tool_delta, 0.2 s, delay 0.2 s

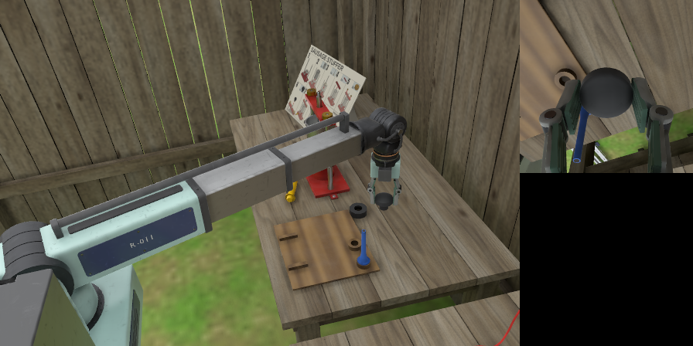R 236 797 951, 0 100 0, 97 0 -25, 46. Base. Camera 936, -7 57 81, 99 13 0

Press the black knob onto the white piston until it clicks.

R572445412500500500491
